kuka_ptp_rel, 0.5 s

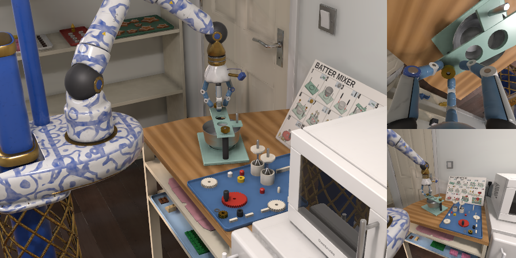R joints -40 40 -44 104 35 50 152, 517 52 930, 0 -2 -100, -99 -14 0, 37, tips 0 -27 147, 23 13 147, -23 13 147. Torso joints 564. Base. Camera -266 -1564 1753, 35 82 -45, 91 -41 -4

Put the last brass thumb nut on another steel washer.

PTP_REL {A1 5.78, A2 -2.87, A3 8.20, A4 -0.25, A5 -6.99, A6 -2.25, A7 -29.19}
GRIP(37.0)
